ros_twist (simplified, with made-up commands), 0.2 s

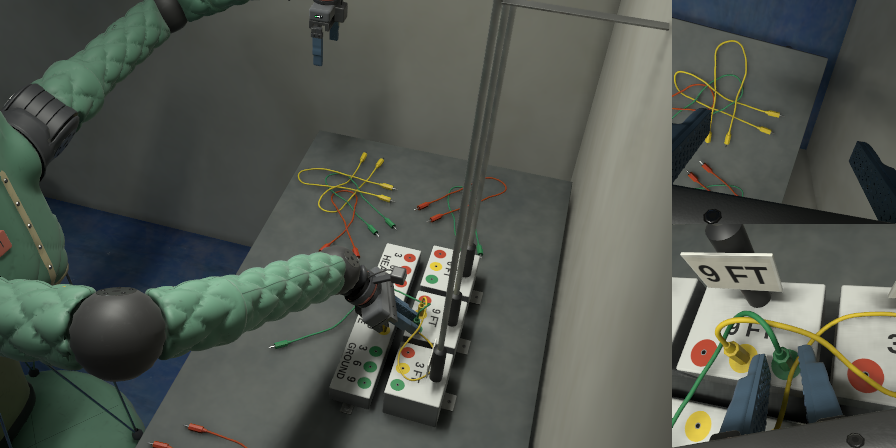R 892 159 85, 67 24 -70, 33 -94 -1, 23. L 539 720 303, 0 0 -100, 0 100 0, 110. Base. Camera 1032 -835 1249, -21 71 -68, 95 30 1

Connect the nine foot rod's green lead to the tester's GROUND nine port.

right_twist: {linear: {x: -0.007, y: -0.002, z: 0.011}, angular: {x: 0.00, y: 0.00, z: 0.00}}
right_gripper: {position: 0.023}
left_twist: {linear: {x: 0.000, y: 0.000, z: 0.000}, angular: {x: 0.00, y: 0.00, z: 0.00}}
left_gripper: {position: 0.110}
cmd_vel: {linear: {x: 0.000, y: 0.000}, angular: {z: 0.00}}
